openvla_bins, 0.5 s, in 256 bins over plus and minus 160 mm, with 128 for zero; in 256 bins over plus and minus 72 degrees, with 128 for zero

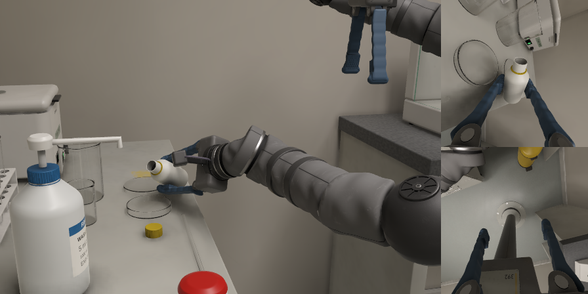R 265 -139 885, 0 96 28, -7 -28 96, 124. L -108 58 988, -67 18 72, 8 -95 31, 43. Camera 384, 0 -96 -28

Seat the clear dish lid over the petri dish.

128 128 128 128 128 128 255 126 132 134 146 123 109 69
